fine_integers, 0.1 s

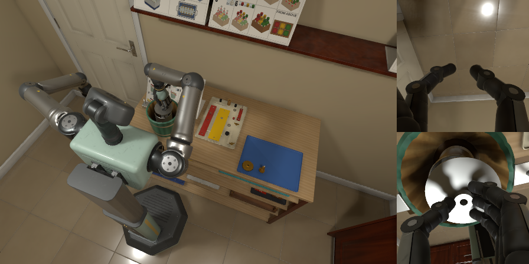R 505 52 244, -3 -4 -100, -15 -99 5, 22, tips 0 -20 145, 23 16 146, 0 20 147, -23 16 146. L 420 545 52, 1 1 -100, -99 15 -1, 19, tips 0 19 145, 23 -102 129, 0 -17 147, -23 -103 129. Base. Camera -236 -436 1327, 50 17 -85, 36 -93 3
50493,5247,24447,30885,-2328,-414,2220,0,-1955,14514,2303,1606,14610,0,2034,14727,-2303,1583,14608,41986,54506,5180,-20375,23771,31,1885,0,1913,14487,2303,-10239,12926,0,-1742,14699,-2303,-10260,12901,0,0,0

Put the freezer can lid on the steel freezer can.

50484,5345,23985,30875,-2332,-419,700,0,-1434,14329,2303,1562,14556,0,1458,14552,-2303,1508,14610,41990,54531,5166,-20370,23764,40,1908,0,1874,14479,2303,-10244,12978,0,-1753,14695,-2303,-10327,12821,2,7,3
